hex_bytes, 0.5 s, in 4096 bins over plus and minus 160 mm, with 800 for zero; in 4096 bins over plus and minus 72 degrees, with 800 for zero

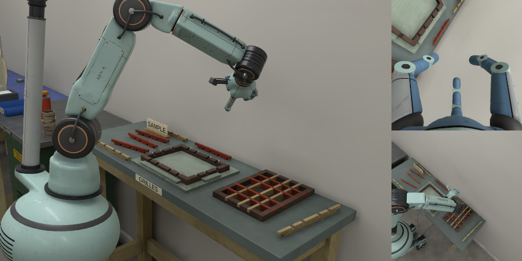R 143 334 1344, -7 59 80, 50 -68 54, 64, tips 0 -47 147, 31 18 147, -31 18 147. Base. Camera 633, 1 32 95, 100 -3 0

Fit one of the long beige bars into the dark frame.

28B58269E9D6781589C898008F38017A67C280385A7C2803800800800
